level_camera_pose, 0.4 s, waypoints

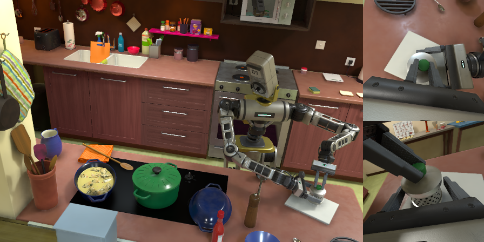R 746 1086 1348, 93 31 -18, -19 0 -98, 92. L 747 1035 1350, -27 74 -61, -92 0 40, 24. Base. Camera 1131, 3 46 89, 100 -6 0
R686771587593531482481500402092 L687759588473574439408500540024 B500500500

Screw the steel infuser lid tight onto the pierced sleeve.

R680769588593531481481500402092 L686758588473574439408500540010
